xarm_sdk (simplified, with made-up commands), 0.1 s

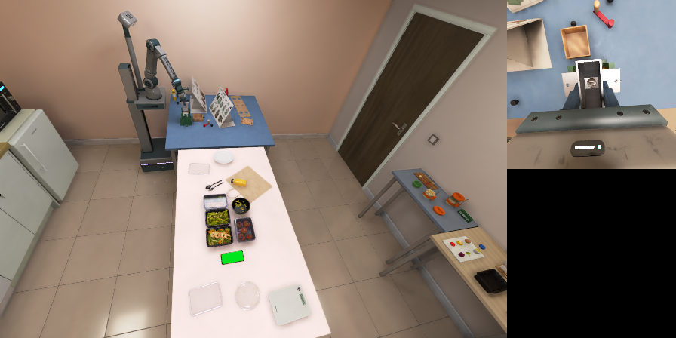R 371 -242 236, 23 -2 -97, -5 -100 0, 37. Base. Camera 398 -2323 1430, 27 64 -72, 96 -26 13
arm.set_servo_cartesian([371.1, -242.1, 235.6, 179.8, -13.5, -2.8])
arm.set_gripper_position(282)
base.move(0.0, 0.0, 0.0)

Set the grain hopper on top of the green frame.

arm.set_servo_cartesian([370.8, -241.4, 230.4, 179.2, -13.8, -2.7])
arm.set_gripper_position(205)
base.move(-0.1, 0.0, 0.0)
